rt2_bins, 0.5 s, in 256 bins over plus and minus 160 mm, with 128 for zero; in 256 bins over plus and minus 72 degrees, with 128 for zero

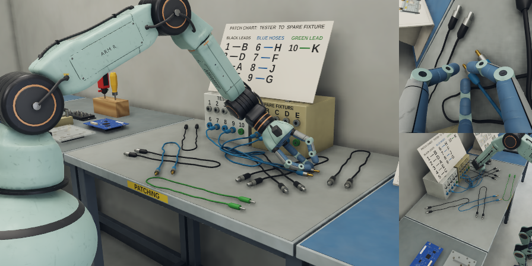R 597 -270 23, 20 -76 -62, -15 60 -79, 20, tips 0 -19 146, 16 1 145, -17 9 147. Base. Camera -370 -846 415, 67 69 -26, 71 -70 -4

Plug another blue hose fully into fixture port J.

0 126 135 130 128 128 128 201 128 128 128 130 132 129 128 128 128 128 128 128
